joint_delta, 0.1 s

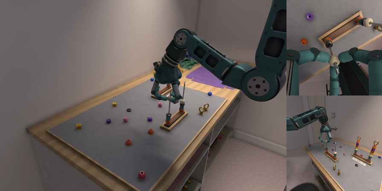R joints 7 -5 119 14 -86 144, 377 -34 140, -10 -17 -98, -86 -49 17, 19, tips 0 -18 136, 15 9 136, -15 9 136. Torso joints 814. Base. Camera 45 607 510, 53 -73 -44, -80 -59 2

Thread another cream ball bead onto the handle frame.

R500486434503580480485t500501499i497497498m504497498 B500500500
